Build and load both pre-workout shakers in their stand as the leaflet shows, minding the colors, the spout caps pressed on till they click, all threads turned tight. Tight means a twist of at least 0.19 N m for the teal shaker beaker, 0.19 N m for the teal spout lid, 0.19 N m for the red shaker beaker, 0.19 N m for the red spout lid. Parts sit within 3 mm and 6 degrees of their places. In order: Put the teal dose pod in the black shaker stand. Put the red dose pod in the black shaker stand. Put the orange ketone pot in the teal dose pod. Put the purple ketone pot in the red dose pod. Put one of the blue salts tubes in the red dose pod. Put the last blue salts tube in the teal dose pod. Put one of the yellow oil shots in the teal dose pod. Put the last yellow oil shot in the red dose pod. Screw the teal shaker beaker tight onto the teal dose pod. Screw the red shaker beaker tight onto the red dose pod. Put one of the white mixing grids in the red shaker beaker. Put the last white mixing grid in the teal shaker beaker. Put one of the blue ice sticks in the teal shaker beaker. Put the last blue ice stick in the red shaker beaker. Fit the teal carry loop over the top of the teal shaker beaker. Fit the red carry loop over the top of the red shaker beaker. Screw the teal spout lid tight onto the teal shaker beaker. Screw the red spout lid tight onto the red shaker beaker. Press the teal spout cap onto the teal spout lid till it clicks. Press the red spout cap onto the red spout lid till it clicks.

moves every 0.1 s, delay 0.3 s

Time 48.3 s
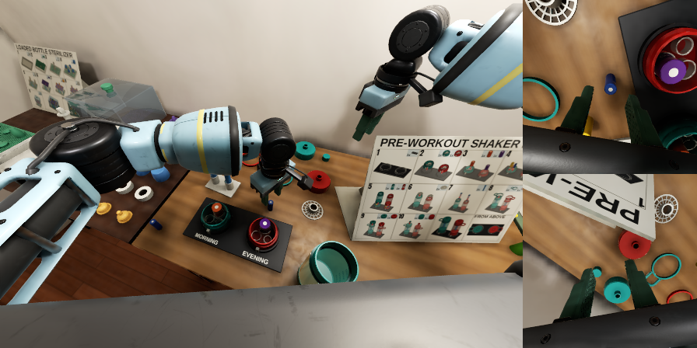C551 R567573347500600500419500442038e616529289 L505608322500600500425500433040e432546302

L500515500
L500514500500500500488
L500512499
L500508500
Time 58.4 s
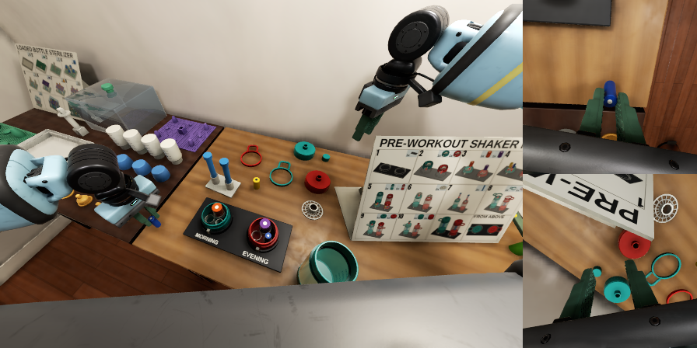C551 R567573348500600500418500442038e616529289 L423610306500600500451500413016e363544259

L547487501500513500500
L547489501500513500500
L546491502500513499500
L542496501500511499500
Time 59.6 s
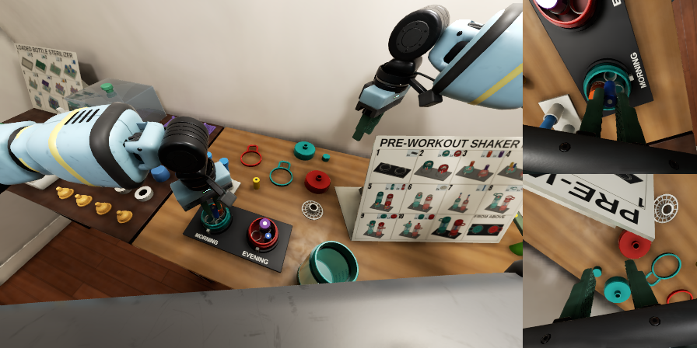C551 R567573347500600500418500442038e616529289 L467599307500600500419500441016e393540291

L499509499500500499500
L499517499
L499519499
L500518500
L500514500
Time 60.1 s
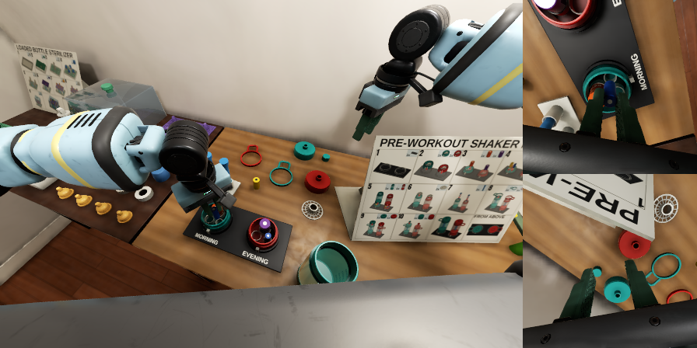C551 R567573347500600500418500442038e616529289 L467602307501600500419501441016e392541290

L500510500
L500511500
L501513500
L501509501
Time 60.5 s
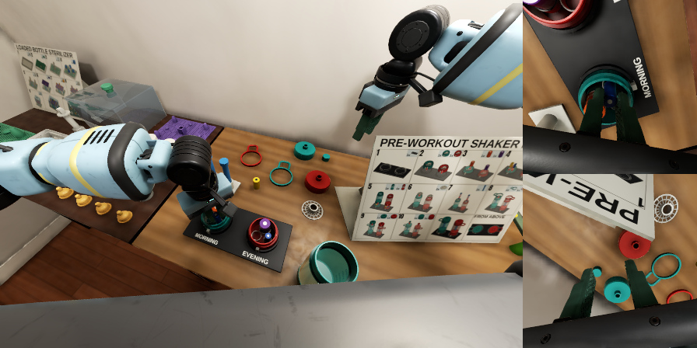C551 R567573347500600500418500442038e616529289 L467608307501600500419501441016e392545290

hold
hold
hold
L499500500499500500510
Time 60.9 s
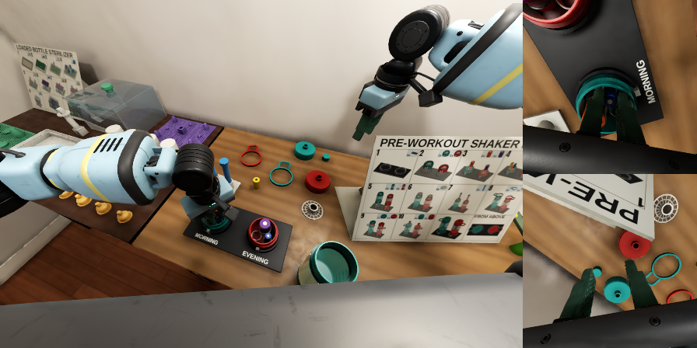C551 R567573347500600500418500442038e616529289 L467613307500600500419501441016e393548290

L499500500499500500507
L500500500
hold
hold
hold
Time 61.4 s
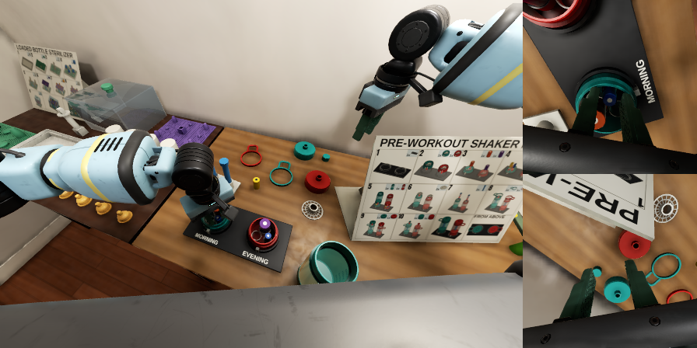C551 R567573347500600500418500442038e616529289 L467613307501600500419500441025e393548290

L501490500500501500500e500490501
L503479504500504500509
L512475516501511500500
L521479528500519500519
L528486538500525500500
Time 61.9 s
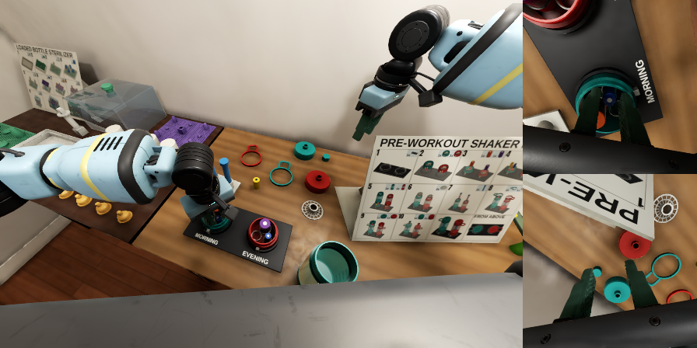C551 R567573347500600500418500442038e616529289 L467611307501600499419500441023e393546290

L531495543500529500504
L532501544501531500500
L532505543501531500500
L529509540501526500500
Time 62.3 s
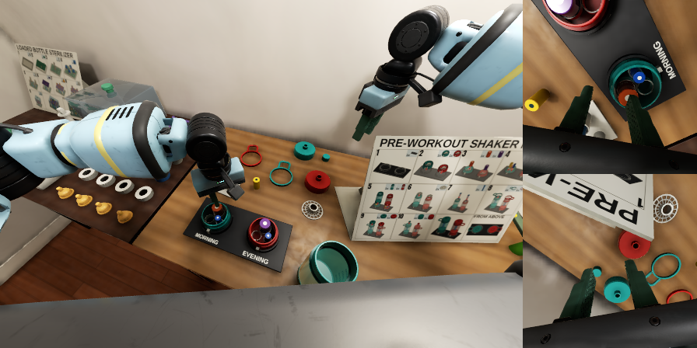C551 R567573347500600500418500442038e616529289 L475602318501600500407500464042e402542295

L524512534501521500500e538504507
L517514524501515500500
L510513514501509500500
L504509507
